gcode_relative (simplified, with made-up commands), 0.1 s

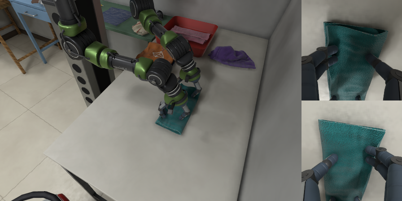R 496 -215 31, -1 0 -100, -99 -17 1, 54, tips 0 -36 146, 12 35 146, -12 35 147. L 505 -59 31, 0 0 -100, 100 -4 0, 54, tips 0 36 145, 12 -35 146, -12 -35 146. Base. Camera 604 -670 659, -28 59 -76, 90 43 0

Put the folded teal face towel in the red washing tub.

T1 G91 G1 X0.0 Y0.0 Z0.0 A0.0 B0.0 C0.0 S54.3
T2 G91 G1 X0.0 Y0.0 Z0.0 A-0.2 B0.5 C0.0 S54.3
